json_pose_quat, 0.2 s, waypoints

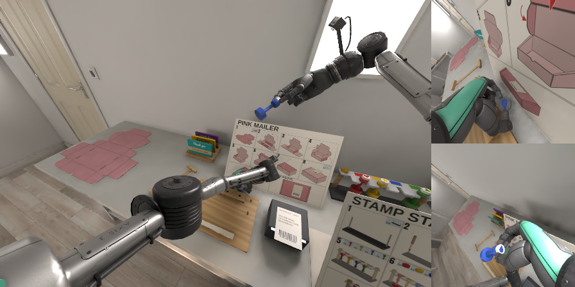R 599 -117 410, -43 75 -50, 88 22 -43, 15, tips 16 30 124, 24 59 125, 8 60 125, -10 43 56, -22 42 51. L 565 -29 8, 0 0 -100, -53 -85 0, 16, tips 17 -24 107, 17 -68 108, 7 -44 64, -9 -41 57, -21 -41 52. Base. Head 9 31. Camera 121 13 571, 80 13 -58, 15 -99 -1
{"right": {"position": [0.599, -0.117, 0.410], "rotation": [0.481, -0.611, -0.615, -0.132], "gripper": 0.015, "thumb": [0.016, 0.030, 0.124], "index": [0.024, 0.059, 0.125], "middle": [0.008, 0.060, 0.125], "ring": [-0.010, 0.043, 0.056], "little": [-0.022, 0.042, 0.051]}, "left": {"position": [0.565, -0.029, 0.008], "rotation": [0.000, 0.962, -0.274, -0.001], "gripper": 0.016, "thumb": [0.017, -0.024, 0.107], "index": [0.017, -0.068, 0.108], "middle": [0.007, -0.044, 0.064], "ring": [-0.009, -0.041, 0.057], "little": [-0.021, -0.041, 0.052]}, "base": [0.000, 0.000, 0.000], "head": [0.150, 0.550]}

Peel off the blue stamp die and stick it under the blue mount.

{"right": {"position": [0.599, -0.117, 0.411], "gripper": 0.000, "thumb": [0.017, 0.049, 0.118], "index": [0.023, 0.055, 0.124], "middle": [0.005, 0.044, 0.117], "little": [-0.021, 0.041, 0.051]}, "left": {"position": [0.565, -0.029, 0.012], "gripper": 0.002, "thumb": [0.018, -0.027, 0.106], "index": [0.018, -0.062, 0.106], "middle": [0.007, -0.045, 0.064], "ring": [-0.010, -0.042, 0.056], "little": [-0.021, -0.041, 0.051]}, "head": [0.148, 0.550]}
